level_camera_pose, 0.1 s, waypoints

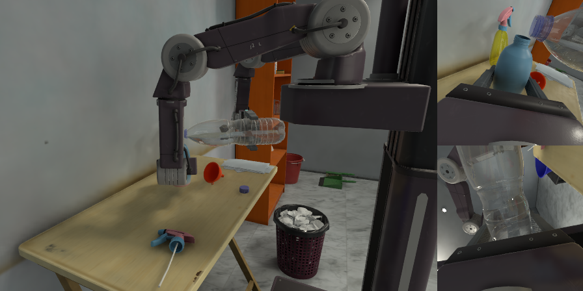R 108 181 796, 9 0 -100, 0 100 0, 87. L -132 286 815, -8 26 96, 100 0 9, 70. Camera 388, 0 27 96, 100 1 0
R527545449509500400500600500087 L467572454492526596600500509070

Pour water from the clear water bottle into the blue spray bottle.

R527545449509500400499600500081 L467572454491526596600500509063
